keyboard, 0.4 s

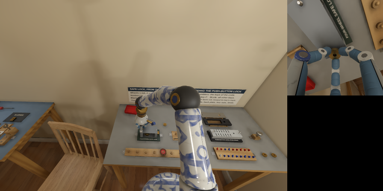R -15 718 493, -1 100 -1, -88 -1 -47, 19, tips 0 -18 146, 14 9 146, -15 10 146. Base. Camera 806, 0 64 77, 100 0 0

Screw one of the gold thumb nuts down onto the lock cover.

> k1 e49 x15
